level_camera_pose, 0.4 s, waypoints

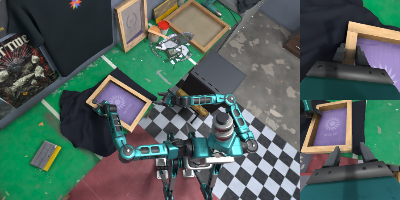R 218 1199 547, -72 62 32, 41 1 91, 62. L -200 1287 493, -54 77 34, 53 0 85, 34. Camera 1319, 12 91 40, 99 -14 0
R555800387428562532541501591062 L450822373446577534553500585034

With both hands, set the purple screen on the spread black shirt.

R565795387428562533541500591062 L446822374446577534553500585000
